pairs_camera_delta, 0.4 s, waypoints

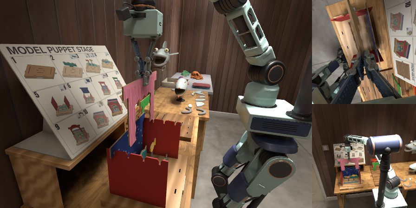R -38 -75 507, -3 94 33, -96 -12 25, 3. Base. Camera 448, 3 -94 -33

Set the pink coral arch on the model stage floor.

position x=-5 y=+114 z=+39 rotation rx=-0.2 ry=-0.2 rz=+0.5 grip=-3
